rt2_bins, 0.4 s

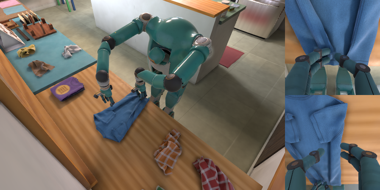R 549 -55 881, 0 1 -100, 1 -100 -1, 36, tips 0 -27 145, 12 26 147, -12 26 147. L 316 6 807, 0 0 -100, -1 -100 0, 8, tips 0 12 145, 12 -13 146, -12 -13 146. Base. Camera 885 624 1761, -46 -48 -74, -72 69 0

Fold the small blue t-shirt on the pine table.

0 128 128 128 128 128 128 183 128 128 128 128 128 128 128 128 128 132 127 137 128 128 128 241 128 128 127 128 128 127 128 128 127 128 128 128
